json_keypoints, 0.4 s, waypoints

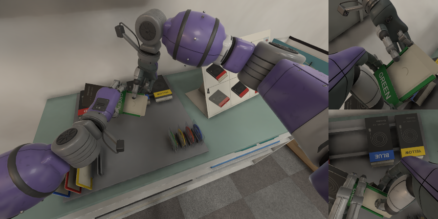R 526 -43 164, -40 54 -74, 64 -41 -65, 15, tips 15 32 124, 24 62 126, 7 62 125, -10 42 61. L 532 20 148, 67 -17 -73, -62 41 -67, 84, tips 16 2 125, 24 -97 126, 6 -97 125, -10 -43 56. Base. Head -19 49. Camera 166 -25 489, 62 -21 -76, -32 -95 0
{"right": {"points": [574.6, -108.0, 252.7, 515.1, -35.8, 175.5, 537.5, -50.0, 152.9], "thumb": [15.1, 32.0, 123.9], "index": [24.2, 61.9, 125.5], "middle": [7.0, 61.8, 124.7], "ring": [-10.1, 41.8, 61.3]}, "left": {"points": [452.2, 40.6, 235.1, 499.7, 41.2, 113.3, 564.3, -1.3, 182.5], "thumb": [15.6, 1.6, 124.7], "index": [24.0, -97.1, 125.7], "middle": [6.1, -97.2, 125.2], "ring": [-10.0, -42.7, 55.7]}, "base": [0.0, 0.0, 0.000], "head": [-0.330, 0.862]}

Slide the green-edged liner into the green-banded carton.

{"right": {"points": [546.2, -163.4, 245.1, 483.1, -90.4, 171.7, 505.2, -104.5, 147.3], "thumb": [15.3, 31.0, 124.1], "index": [24.2, 62.3, 125.6], "middle": [6.0, 61.9, 125.0], "ring": [-10.0, 40.2, 65.9]}, "left": {"points": [452.2, 40.7, 235.3, 504.4, 38.4, 118.5, 559.7, 1.9, 177.7], "thumb": [15.3, -5.3, 125.1], "index": [23.8, -92.6, 126.5], "middle": [6.0, -94.9, 125.0], "ring": [-10.0, -42.7, 55.6]}, "base": [-0.1, -0.1, 0.000]}
